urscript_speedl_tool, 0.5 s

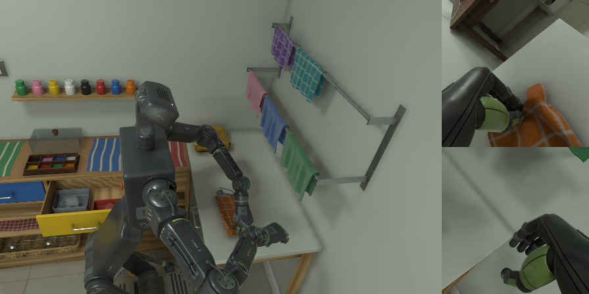R 308 1051 798, 25 95 19, 75 -32 58, 35, tips 15 22 124, 21 71 125, 4 71 125, -13 73 122, -28 75 109. L 194 1199 952, 0 100 1, -20 -1 98, 0, tips 13 -39 125, 19 -50 126, 5 -49 125, -12 -47 122, -28 -49 110. Base. Camera 1383, 6 60 79, 100 -10 0

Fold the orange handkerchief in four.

speedl(in_tool([0.000, 0.000, 0.000, 0.00, 0.00, 0.00]), a=5) # right
rq_move(162) # right
set_thumb([0.000, 0.000, 0.000]) # right
set_index([0.000, 0.000, 0.000]) # right
set_middle([0.000, 0.000, 0.000]) # right
set_ring([0.000, 0.000, 0.000]) # right
set_little([0.000, 0.000, 0.000]) # right
speedl(in_tool([-0.002, 0.033, -0.073, 0.19, 0.00, -0.01]), a=5) # left
rq_move(255) # left
set_thumb([0.000, 0.000, 0.000]) # left
set_index([0.000, 0.000, 0.000]) # left
set_middle([0.000, 0.000, 0.000]) # left
set_ring([0.000, 0.000, 0.000]) # left
set_little([0.000, 0.000, 0.000]) # left
set_base([0.000, 0.000, 0.000])
